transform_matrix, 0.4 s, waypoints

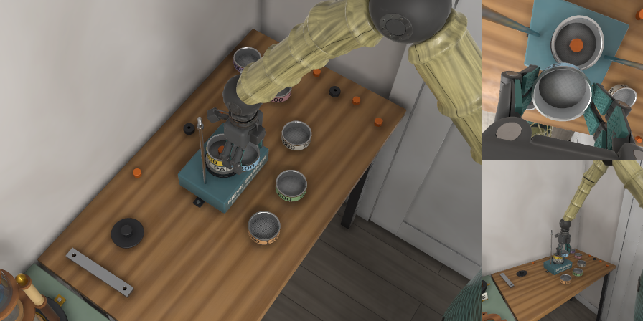R 689 -337 166, 0 0 -100, -29 -96 0, 78. Camera 444 425 1458, 16 -49 -86, -95 -32 0
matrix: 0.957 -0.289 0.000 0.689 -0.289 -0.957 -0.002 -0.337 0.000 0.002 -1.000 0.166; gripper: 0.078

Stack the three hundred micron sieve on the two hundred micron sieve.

matrix: 0.957 -0.289 0.005 0.747 -0.289 -0.957 -0.006 -0.360 0.006 0.005 -1.000 0.169; gripper: 0.068
